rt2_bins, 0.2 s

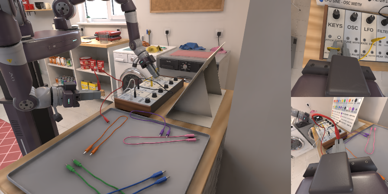R 366 -222 1006, 74 64 -20, 65 -76 0, 2. L 536 252 931, 59 -28 -76, -44 -90 -1, 18. Base. Camera 655 -825 1286, -16 89 -42, 99 16 -3

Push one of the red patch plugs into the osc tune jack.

0 128 128 128 128 128 128 254 121 131 136 128 128 128 207 128 128 128
